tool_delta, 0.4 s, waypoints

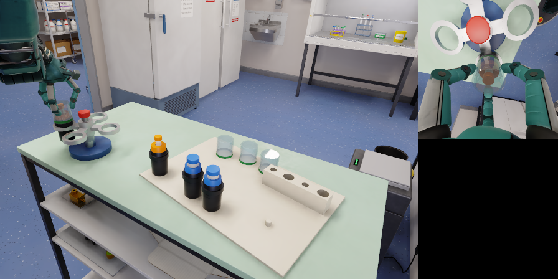R -475 373 867, 1 100 1, -75 1 -67, 51, tips 0 -34 152, 30 18 151, -29 17 151. Base. Camera 528, 2 48 88, 100 -3 0

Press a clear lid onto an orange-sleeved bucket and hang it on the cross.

R501500501500500499506t500496499i502502500m497502500 B500500500
